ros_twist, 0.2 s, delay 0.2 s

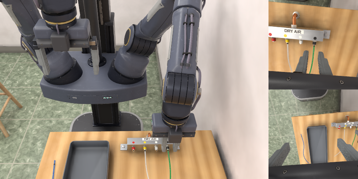R 446 16 295, 0 0 -100, 0 100 0, 110. L 510 271 61, 0 0 -100, 0 100 0, 22. Camera 926 162 646, -75 1 -66, 2 100 0

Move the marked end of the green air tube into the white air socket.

right_twist: {linear: {x: 0.000, y: 0.000, z: 0.000}, angular: {x: 0.00, y: 0.00, z: 0.00}}
right_gripper: {position: 0.110}
left_twist: {linear: {x: 0.004, y: -0.002, z: -0.029}, angular: {x: 0.00, y: 0.00, z: 0.00}}
left_gripper: {position: 0.022}
